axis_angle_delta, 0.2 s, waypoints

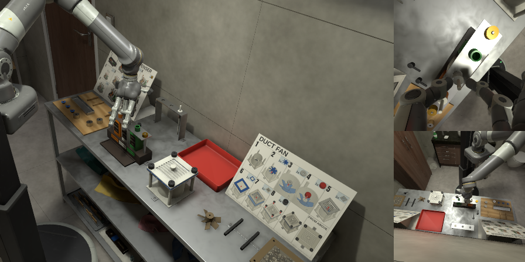R 378 -365 192, -6 1 -100, -99 11 6, 24, tips 0 -25 176, 30 120 161, 0 23 178, -30 122 159. Base. Camera -779 -708 978, 82 2 -57, 11 -99 13

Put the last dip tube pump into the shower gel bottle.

position: 0.0 0.0 0.0; gripper: 2.4; thumb: 0.0 0.0 0.0; index: 0.0 0.4 -0.4; middle: 0.0 0.0 0.0; ring: 0.0 0.2 -0.2
base: 0.0 0.0 0.0
